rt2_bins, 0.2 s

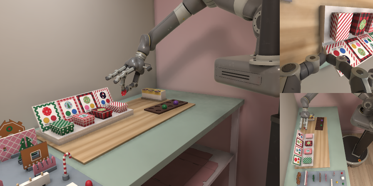R 619 368 122, -18 56 -81, -42 70 58, 0, tips 0 -13 175, 30 103 172, 0 8 176, -30 108 170. Base. Camera -497 637 371, 93 -29 -24, -31 -95 -5

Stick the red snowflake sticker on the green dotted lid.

0 105 158 128 128 128 127 255 128 128 128 128 128 128 128 128 128 128 128 128 128 128 128
